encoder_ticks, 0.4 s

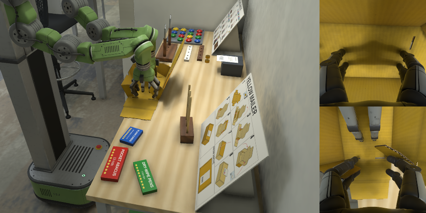R joints -5 -1 57 45 55 -125 50, 539 -106 897, 0 20 -98, 100 1 1, 66, tips 18 -41 147, 18 41 146, -18 41 147, -18 -41 147. L joints -20 9 35 59 45 -128 -23, 525 36 865, 1 0 -100, -2 100 0, 126, tips 18 71 146, 18 -72 146, -18 -70 147, -18 71 147. Torso joints 761. Base. Camera 800 -1158 1583, -15 80 -58, 98 19 2
1990,2037,2701,2562,2679,627,2622,66,18,-41,147,18,41,146,-18,41,147,-18,-41,147,1822,2148,2441,2722,2565,594,1782,126,18,71,146,18,-72,146,-18,-70,147,-18,71,147,761,0,0,2048

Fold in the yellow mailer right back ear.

1979,2053,2693,2549,2679,633,2626,64,18,-41,147,18,39,147,-18,41,147,-18,-41,147,1822,2153,2416,2716,2546,627,1762,112,17,61,149,18,-63,149,-18,-69,147,-18,67,147,760,0,0,2048
